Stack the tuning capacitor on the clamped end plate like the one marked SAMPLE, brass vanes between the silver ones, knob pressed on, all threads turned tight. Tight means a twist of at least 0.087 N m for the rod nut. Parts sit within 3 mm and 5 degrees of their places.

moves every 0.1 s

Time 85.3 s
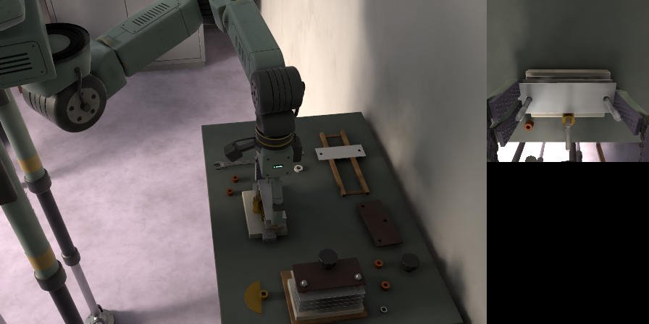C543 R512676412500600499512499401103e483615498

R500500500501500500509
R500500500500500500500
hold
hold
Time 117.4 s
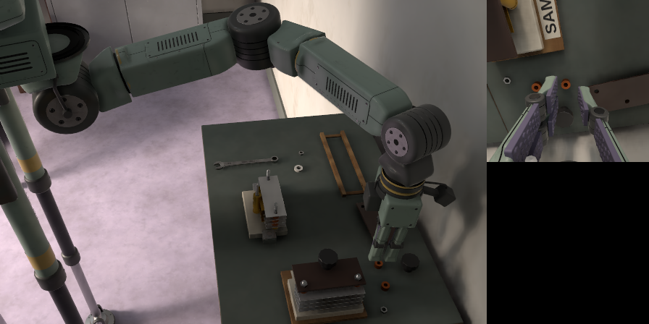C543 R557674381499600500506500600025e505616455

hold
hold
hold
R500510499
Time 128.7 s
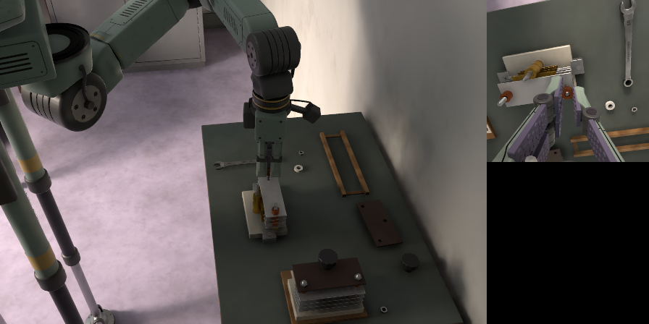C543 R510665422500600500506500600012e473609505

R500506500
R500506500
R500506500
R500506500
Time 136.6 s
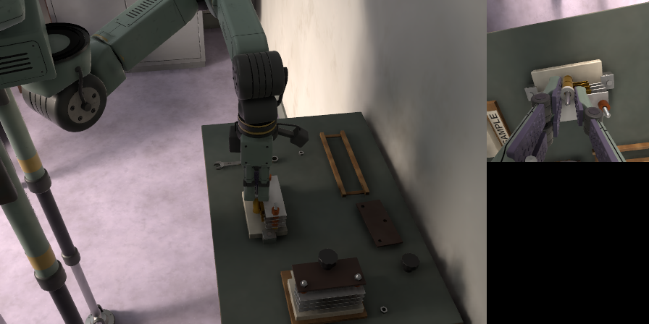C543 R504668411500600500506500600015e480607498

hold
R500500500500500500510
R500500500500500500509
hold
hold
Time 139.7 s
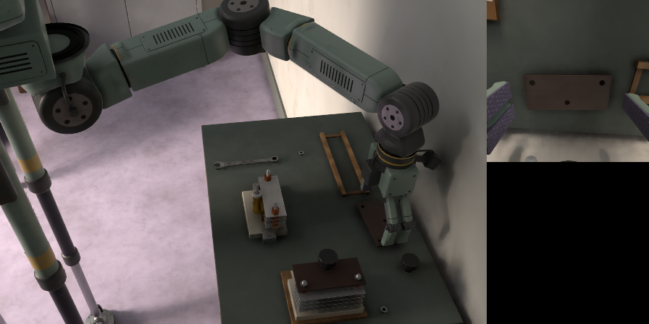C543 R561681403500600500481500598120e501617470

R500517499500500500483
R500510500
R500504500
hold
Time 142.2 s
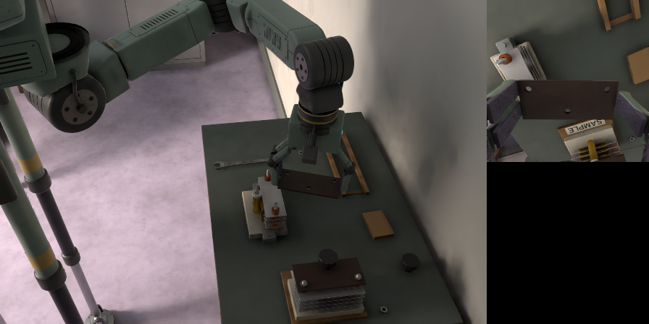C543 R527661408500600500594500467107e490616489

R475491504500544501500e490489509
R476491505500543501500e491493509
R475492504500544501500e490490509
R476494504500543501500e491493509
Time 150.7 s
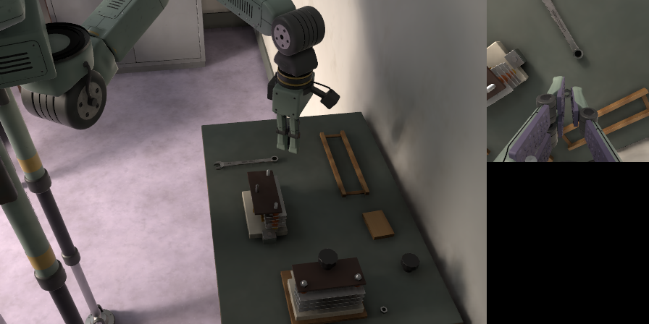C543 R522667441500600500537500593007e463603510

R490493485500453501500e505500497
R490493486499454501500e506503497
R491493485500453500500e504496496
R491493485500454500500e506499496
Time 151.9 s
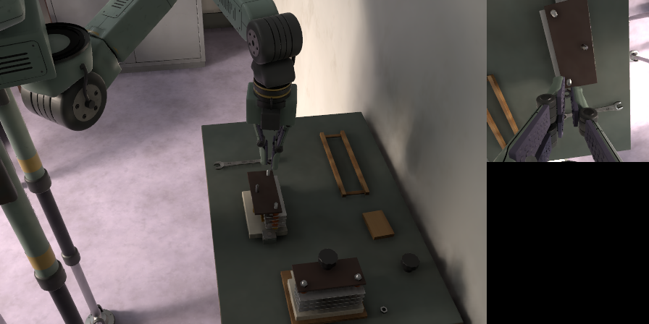C543 R511660423500600500400500504007e469598503

R498507497500487500500
R499504499
R500501500
hold
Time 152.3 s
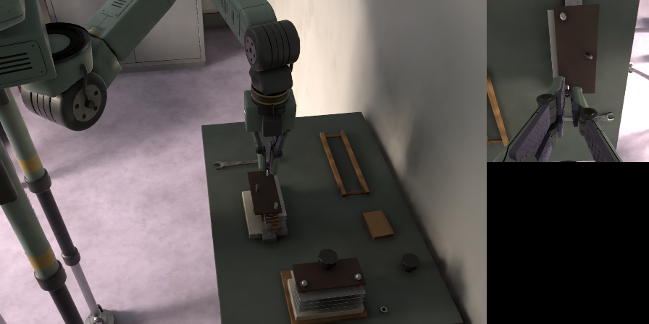C543 R510662422500600500400500493007e469598503

hold
R501501500
R501502500
R501504500
R500505500
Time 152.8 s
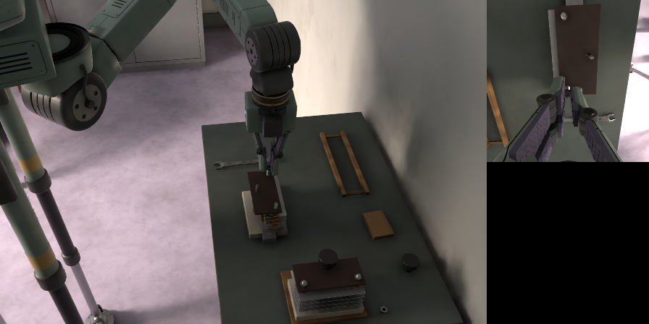C543 R510663422500600500400500493007e470598503

R500506500
R500506500
R500506500
hold
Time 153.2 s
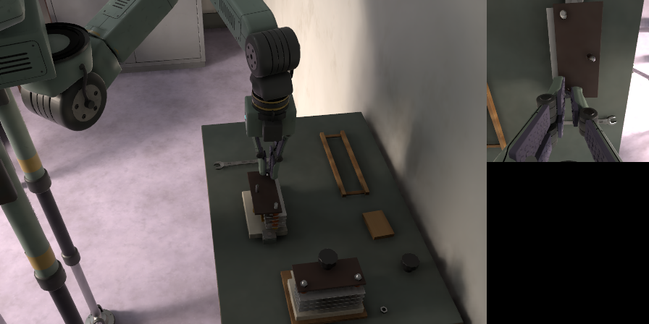C543 R510665422500600500400500493007e470599503

hold
R500501500500524500500
R500501501499549500500
R500501501499563500500
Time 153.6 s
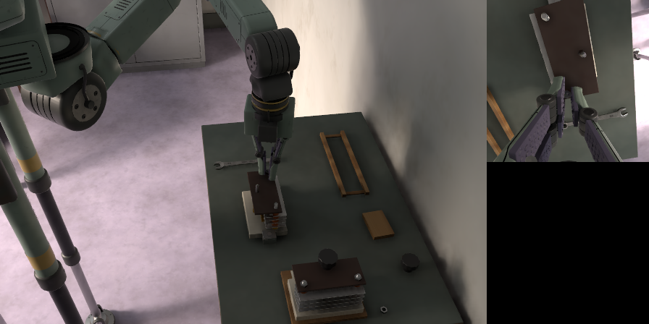C543 R510666422500600500403500524007e471602504

R500501501500564500500e508528505
R501501501500564499500
R501501501500563500500
R501501501500563500500
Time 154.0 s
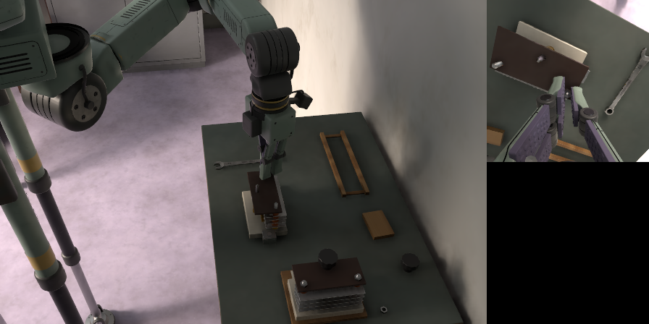C543 R510666423500600500458500591007e474612505

R501501501500563500500
R501501501500564500500
R501501501500563500500e502504499
R501501500500563500500
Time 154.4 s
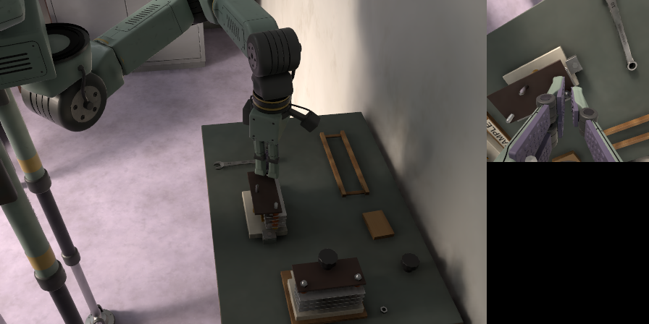C543 R510666423500600500545500589007e476618505

R501501500500563500500e500498500
R501501500500564500500e500499500
R501501500500563500500
R501501500500562500500e501498498
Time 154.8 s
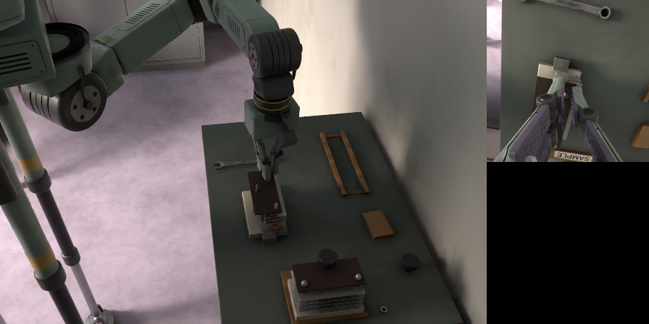C543 R511666422499600500598501521007e476619505

R501501500500562500500
R501501500500562499500e501503500
R501501500500563500500e499497501
R500501500500563500500
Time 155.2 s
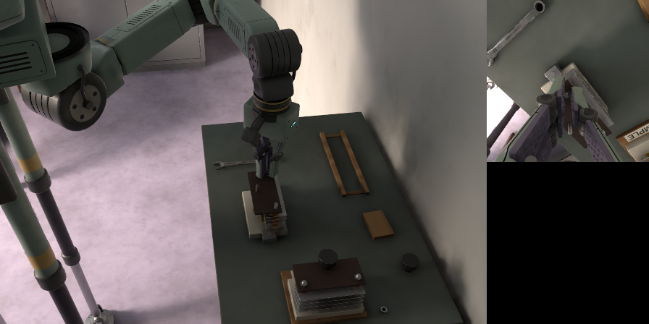C543 R511666422500600500579500439007e476618505

R500501500500563500500e499497500
R500501500500564499500e499497500
R500501500500564499500
R500501500500563500500e500500500
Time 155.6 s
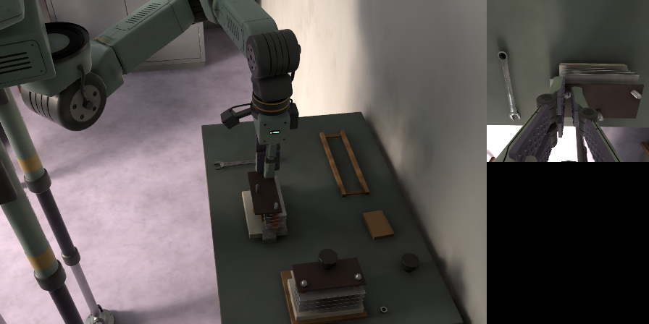C543 R510666422500600500502500400007e476618505

R500501500500563500500e499500501
R500501500500562500500
R500501501500559500500
R500501500500538500500
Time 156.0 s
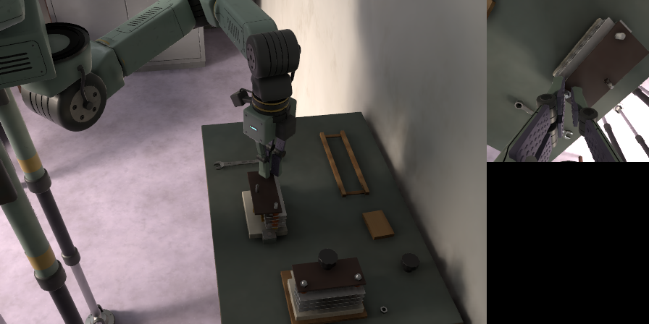C543 R510666422500600500424500435007e477621505

R500501500500515499500
hold
hold
R501501500500475500509
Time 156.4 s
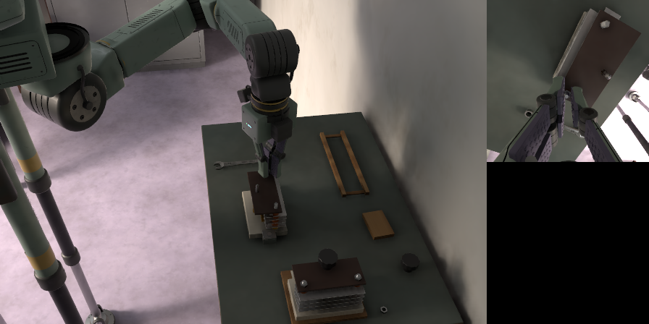C543 R510666422501600500416500446007e477622505

R501501500500451500500
R501500500500438500500
R500499500500437500500
R500500500500438500500
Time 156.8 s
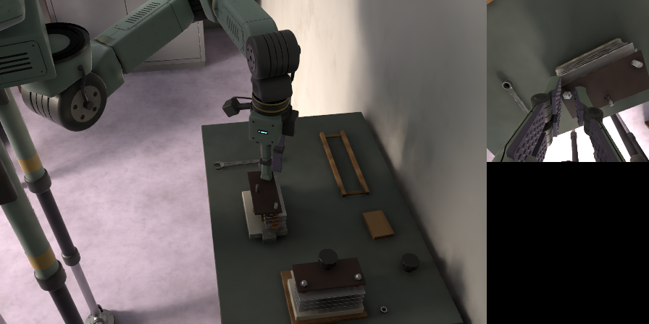C543 R510666422500600501476501403016e476616505

R501500500500438500500
R501500500500438500500e492476500
R501499500499438500500
R500500501500439500500
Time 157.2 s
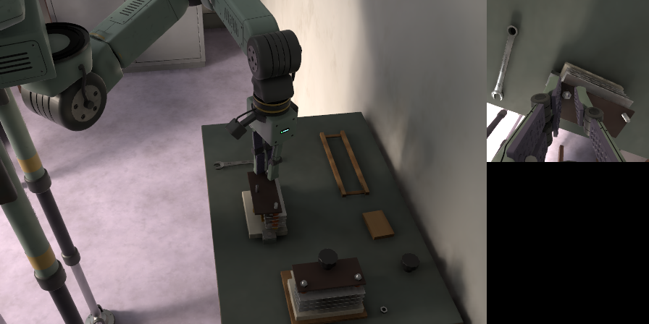C543 R511666422500600501559500420016e473607504

R500500501500438500500e495488499
R501500501500439500500e497496501
R501500500499438500500e498498501
R500500501500437500500e499500501
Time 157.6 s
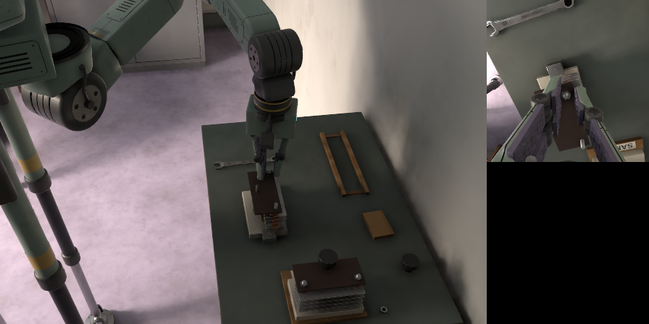C543 R511666422499600500600501494016e471603504

R499500500500439500500e499500501
R499500500500439500500e500503501
R500500501500438500500e499501501
R500500501500437500500e500503501
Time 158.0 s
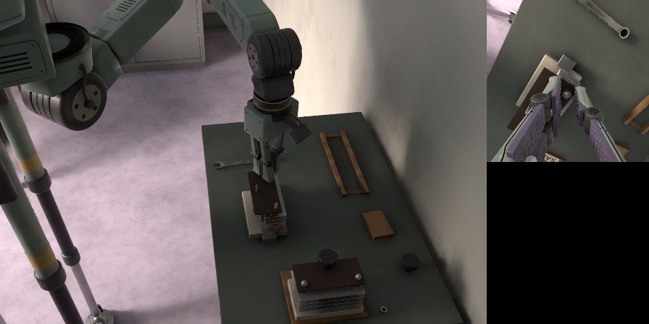C543 R511666423500600500568501573016e471603504

R499500501500439500500
R499500500500439500500e499499500
R499500500500439500500e499499500
R500500500500438500500e502506501
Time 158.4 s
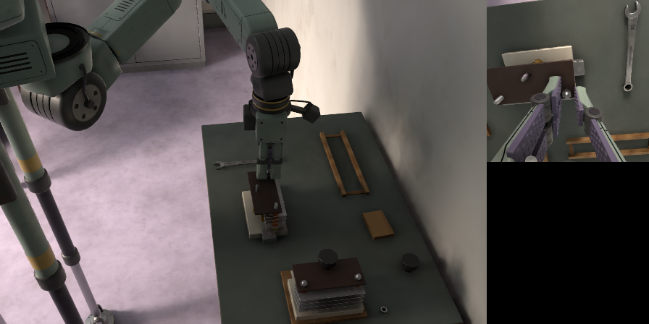C543 R510666423500600499489501599016e470603504

R499500500500438500500e500498498
R499500499500438500500e502504500
R499500500500441500491e500498498
R500500500500464500500
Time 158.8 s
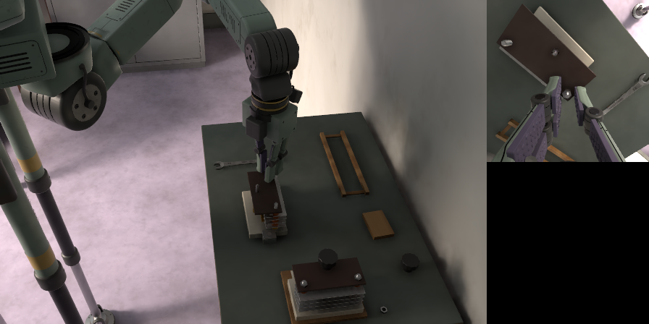C543 R510666423500600500418501557015e471603504

R500500500500490500500
R500500500500523500500
R501500501500548500500
R501500501500560500500e508525503
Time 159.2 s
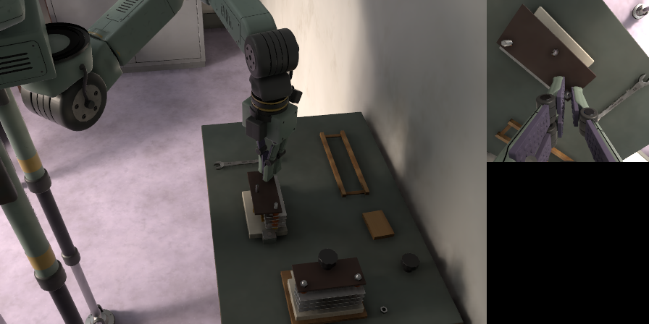C543 R510666423500600499431501572007e471605505

R501500501500563500500
R501500500500563500500
R501500500500562500500
R501500500500562500500
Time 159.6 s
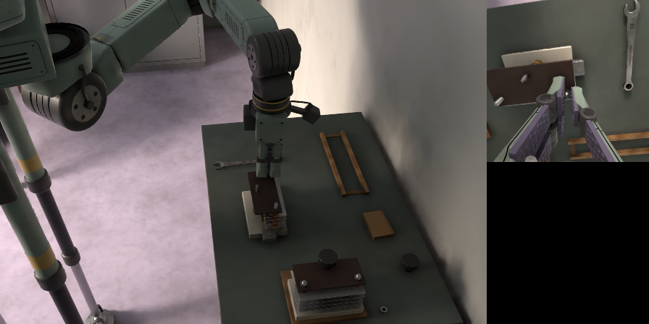C543 R510666423500600500513500599007e475615505

R501500500500562500500
R501500500500563500500e503506499
R501500500500563500500
R501500500500562500500e500498500
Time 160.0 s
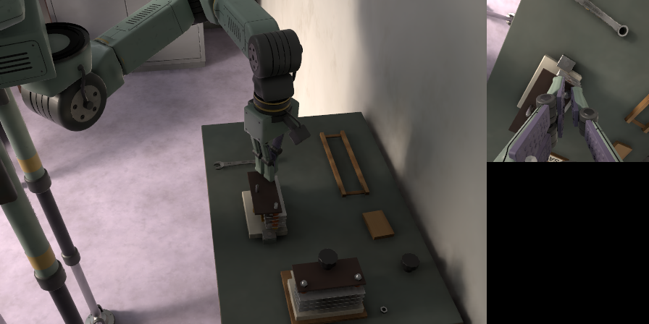C543 R511666422499600500585500553007e476619505

R501500500500562500500e499495500
R500500500500563500500
R500500500500562500500e499496500
R500500500500563500500e500497499
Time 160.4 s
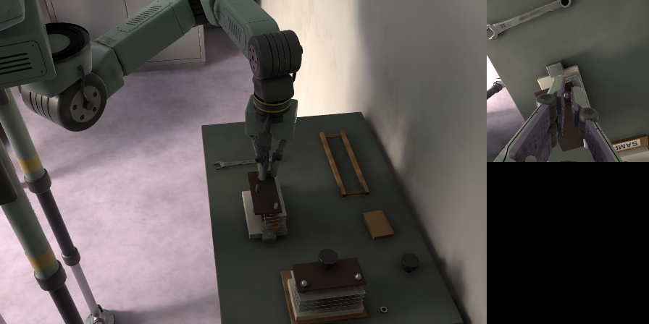C543 R511666422499600500595501468007e476618505

R500500500500562500500
R500500500500562500500e500500500
R500500500500562500500e499498501
R500500500500562500500e499498501
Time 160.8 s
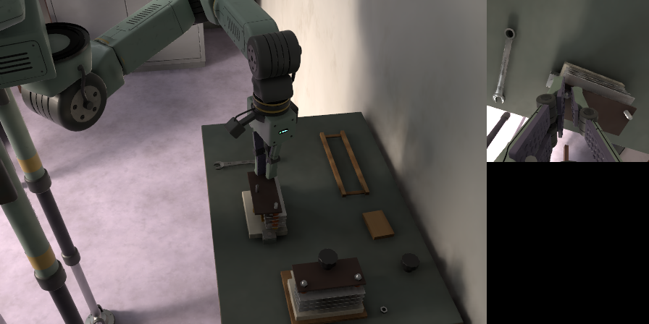C543 R510666422500600500536500407007e476618505

R500500500500563500500e498497502
R500500501500563500500
R500500501500563500500
R500500501500563500500
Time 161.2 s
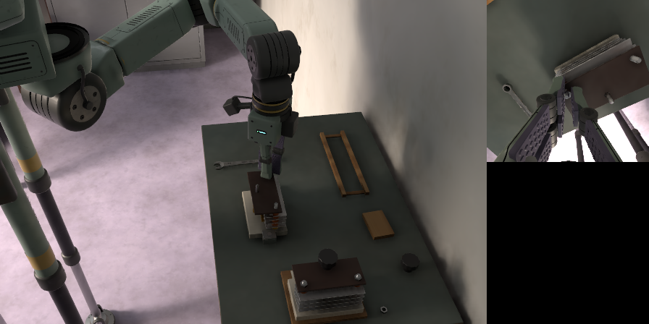C543 R510666422500600500451500413007e477621505

R500500501500559499500
R500500501500539499500
hold
hold
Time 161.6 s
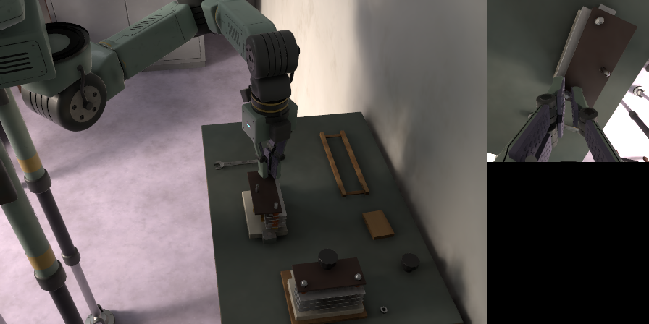C543 R510666422500600500412500453007e478625504

R500500500500500500500
hold
hold
R501500500501475500509
R501500500501451500500
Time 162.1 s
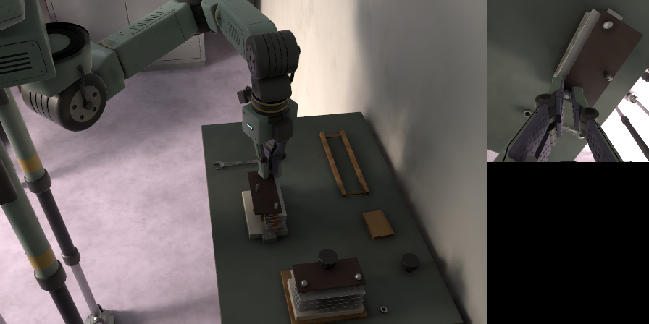C543 R510666422500600501424500435011e478624504

R501500499500439500500
R500500499500439500500
R500500500500438500500
R500499500500438500500
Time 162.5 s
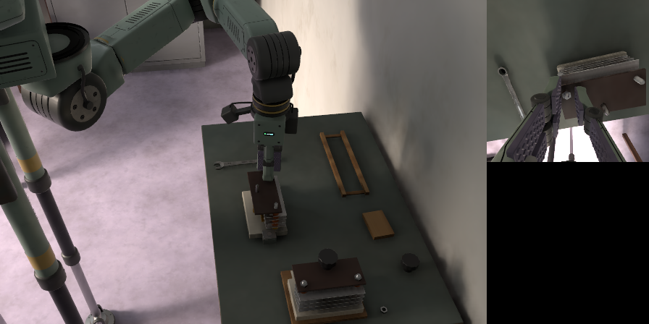C543 R510666422500600501500501400016e476617504

R501499501500438500500
R501500500500439500500
R501500500499438500500
R500500500500437499500
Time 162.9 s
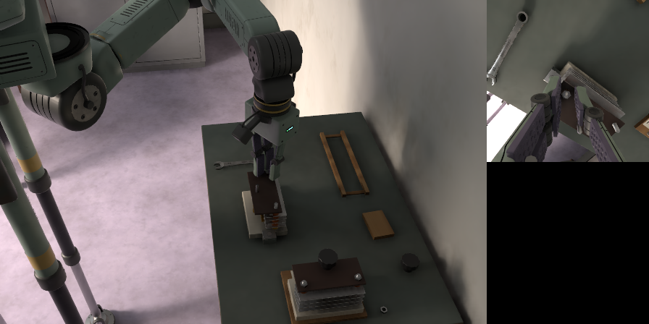C543 R511666422500600500577501436016e474609504

R500500501500438500500
R500500501500439500500e495489500
R501500501500439500500e497494500
R500500501500438500500e499503502
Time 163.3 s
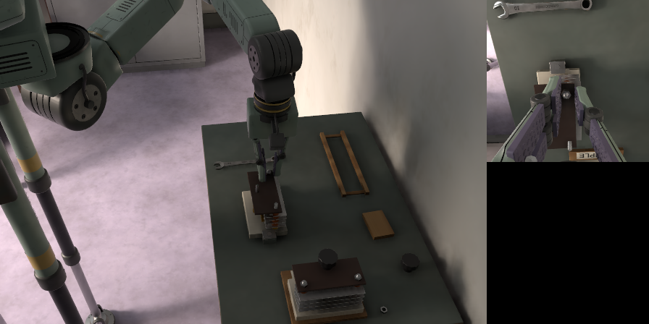C543 R511666422499600500599501517016e472603504

R500500501500437500500e498499501
R499500500500438500500e499501502
R499500500500438500500e498498501
R499500500500438500500e499502502
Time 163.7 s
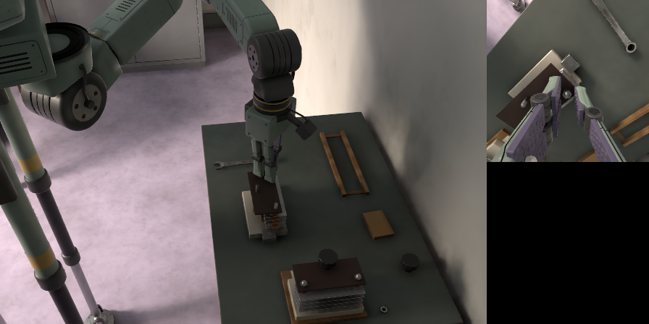C543 R511666423500600500550501587016e471603504

R500500501500438500500e499501501
R499499500500438500500e500502501
R499500500500438500500e500501500
R499500500500439500500e499496498
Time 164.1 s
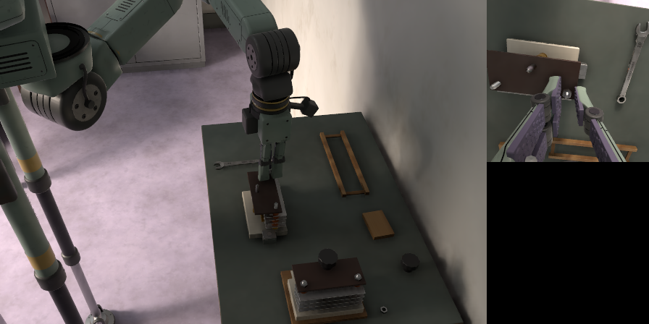C543 R510666423500600499466501594016e471604504

R500500500500438500500e500498499
R499500500500441500491
R500500500500463500500e499494497
R500500500500490500500
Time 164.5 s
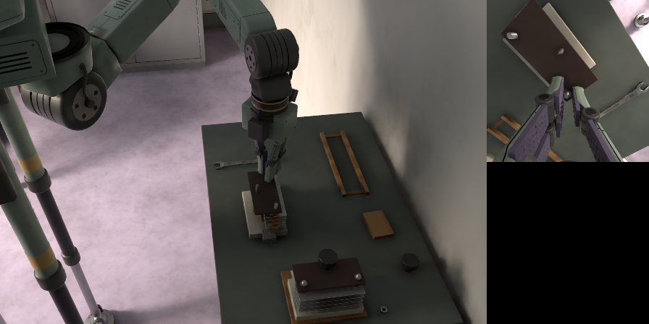C543 R510666422500600500416501554008e470601504

R500500500500523500500
R500500500500547500500
R501500500500559500500
R501500500500562500497e509525502
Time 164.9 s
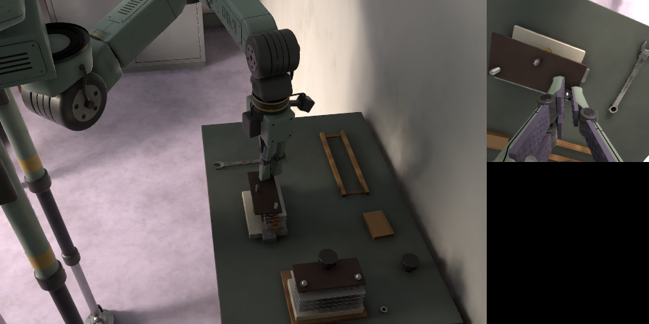C543 R510666423500600499466500594007e472607505

R501500500500561500500
R501500500500562500500
R501500500500563500500
R501500500500561500500
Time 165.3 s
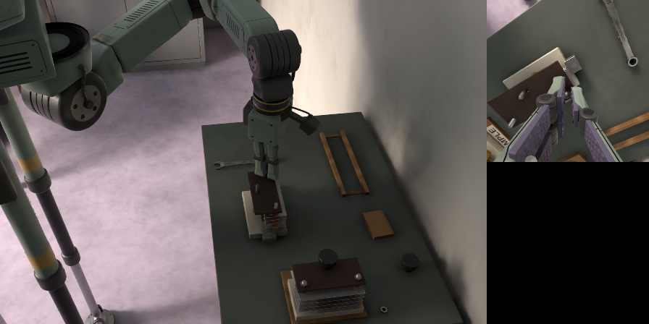C543 R511666423500600500550500587007e475616505

R501500500500561500500e504512499
R501500499500562500500e501504501
R501500499500562500500
R500500499500561500500e500498500
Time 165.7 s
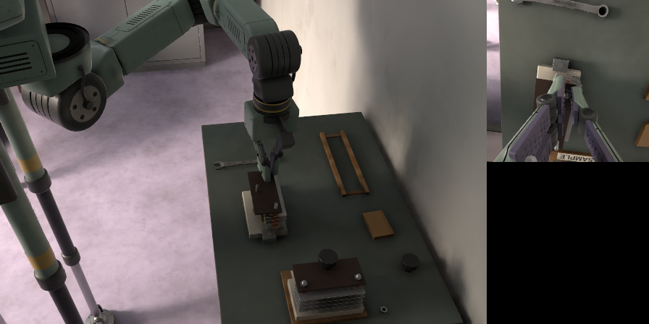C543 R511666422500600500598500518006e476619505

R500500499500562500500e499497501
R500500499500562500500
R500500500500563500500e499497500
R500500500500562500500
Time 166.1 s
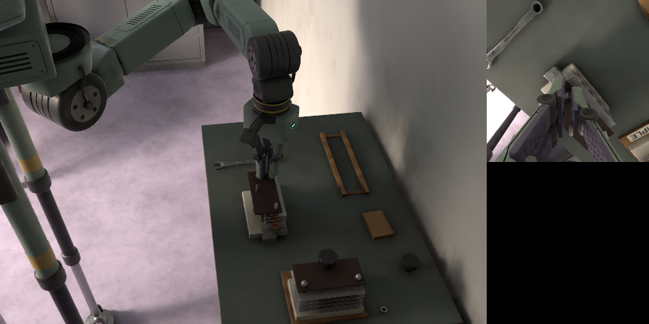C543 R511666422500600500577500436006e476619505

R500500500500562500500e501502499
R500500500500561500500e500498499
R500500500500561500500
R500500500500563500500e500501500
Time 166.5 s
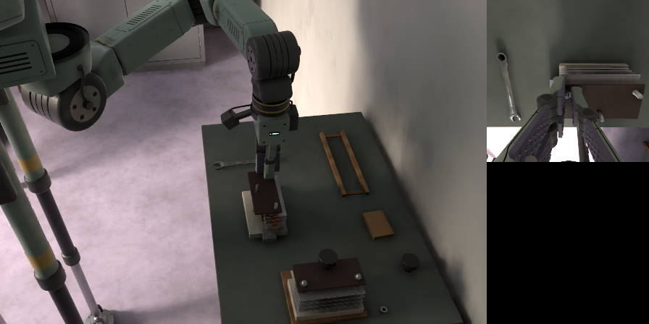C543 R510666422500600500501500400006e477619505

R500500500500561500500e498495501
R500500500500561500500
R500500501500561500500
R500500501500557500500
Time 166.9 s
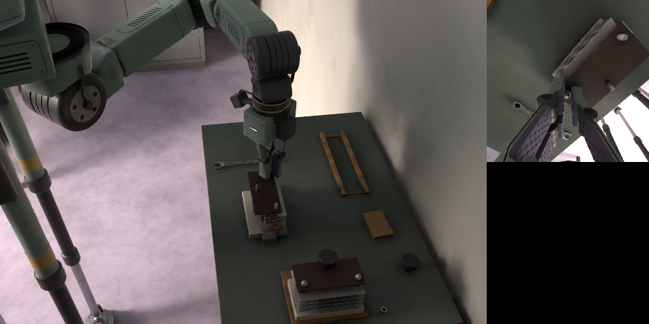C543 R510666422500600500424500435006e477621505

R500500500500539499500
hold
hold
hold
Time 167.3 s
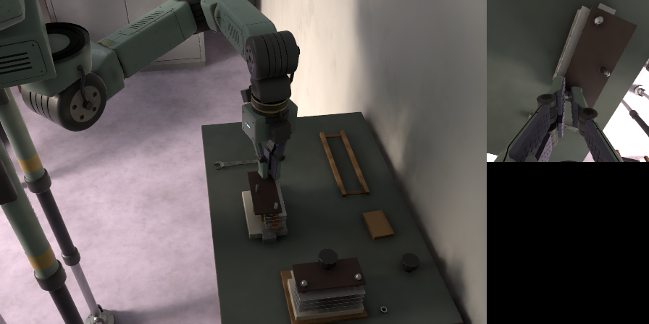C543 R510666422500600500411500454006e477624505

R500499500500476500509
R500499500500452500500
R500499500500440500500
R501499500500439500500
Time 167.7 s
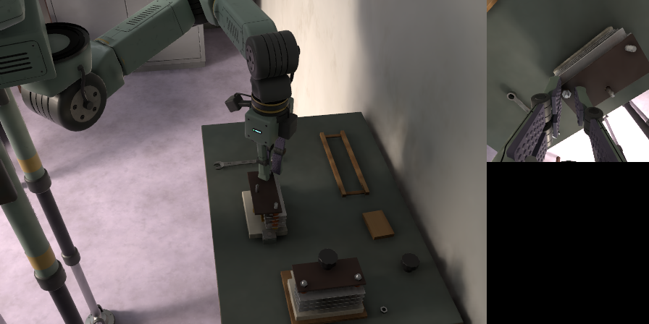C543 R510666422500600500456500410016e476619505

R501500500500437500500
R501500500500437500500
R500500500500439500500e493477499
R501499500500438500500
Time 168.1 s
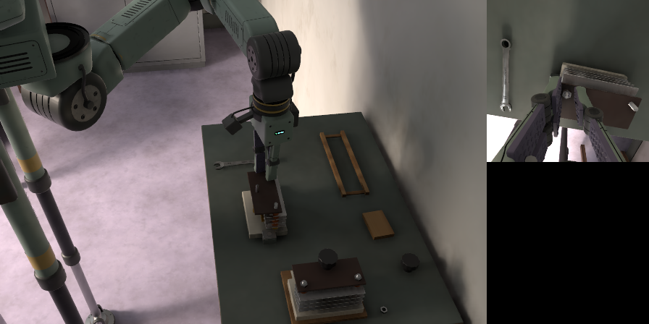C543 R510666422500600501542501409016e474611504

R500500500500438500500
R501500501499439500500
R500500501500438500500e496493500
R500500501500438500500
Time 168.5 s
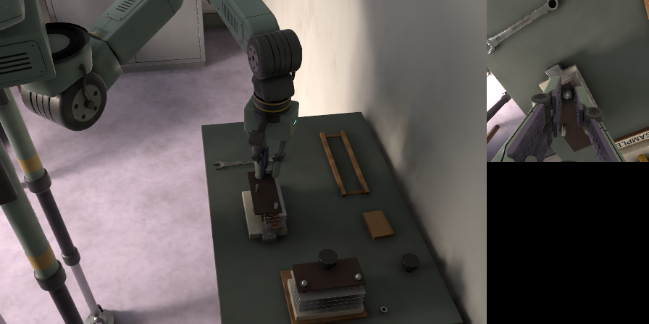C543 R511666422499600500596501473016e471603504

R500500500500438500500e500502501
R500499501500438500500e499499501
R500500500500439500500e501505502
R500501501500438500500e498499501
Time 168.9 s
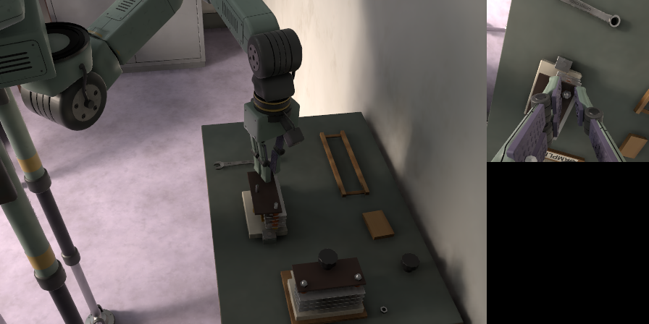C543 R511666423499600500583501556016e471603504

R499500500500438500500e500505502
R499499501500438500500e498499501
R499500500500439500500e499499500
R499501500501439500500e499497500
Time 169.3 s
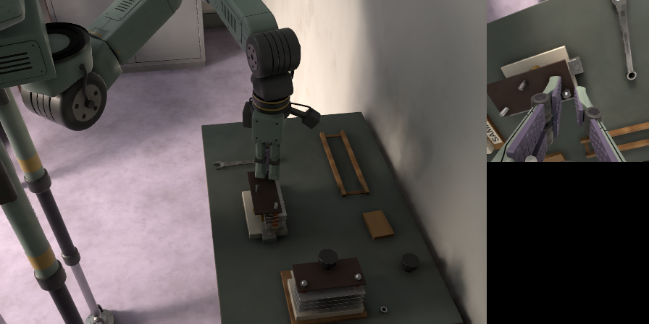C543 R510666423500600499509501600016e471603504

R499500500500438500500e500501500
R500500500500438500500e500501501
R500500500500438500500e500500500
R499500499500443500491e501502500
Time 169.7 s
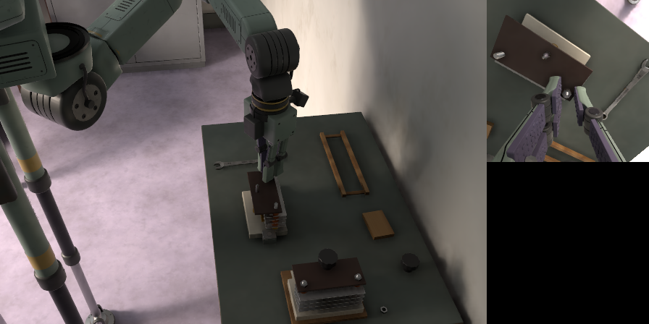C543 R510666423500600500430500571016e471603504

R499500500500464500500
R500500500500490500500
R501501501500523500500
R500501500500547500500e507521503
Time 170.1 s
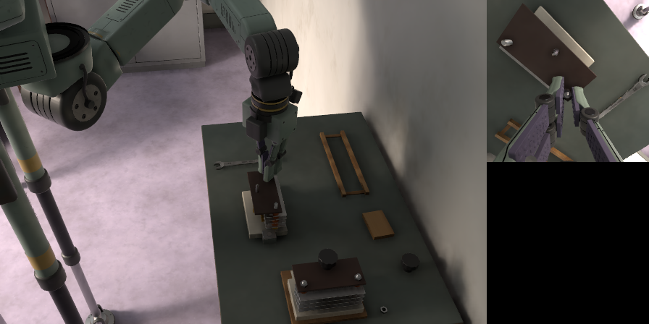C543 R510666423500600499429501571009e471604505

R500501500500560500500
R500501500500563500500
R500501500500563500500
R500500500500563500500e507523500
